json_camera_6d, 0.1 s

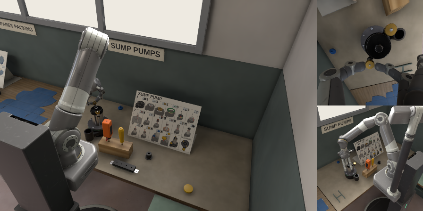R -407 -18 1405, -4 80 60, -66 43 -62, 23, tips 0 -24 158, 30 124 157, 0 22 160, -30 123 158. Base. Camera 1029, 4 -81 -59
{"arm": {"position": [-0.407, -0.018, 1.405], "rotation": [0.751, 0.420, -0.509, -0.659, 0.427, -0.619], "gripper": 0.023, "thumb": [0.000, -0.024, 0.158], "index": [0.030, 0.124, 0.157], "middle": [0.000, 0.022, 0.160], "ring": [-0.030, 0.123, 0.158]}, "base": [0.000, 0.000, 0.000]}

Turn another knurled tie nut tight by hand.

{"arm": {"position": [-0.407, -0.019, 1.405], "rotation": [0.753, 0.419, -0.507, -0.656, 0.429, -0.621], "gripper": 0.022, "thumb": [0.000, -0.024, 0.158], "index": [0.030, 0.124, 0.157], "middle": [0.000, 0.022, 0.160], "ring": [-0.030, 0.125, 0.157]}, "base": [0.000, 0.000, 0.000]}
